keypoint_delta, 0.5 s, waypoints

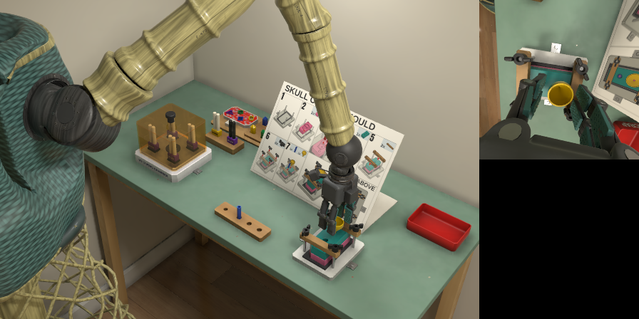R 253 1123 1215, 1 100 1, 75 -1 66, 54. Base. Camera 1230, 0 60 80, 100 0 0

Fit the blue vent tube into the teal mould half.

R492477503500501501501500500 B500500500
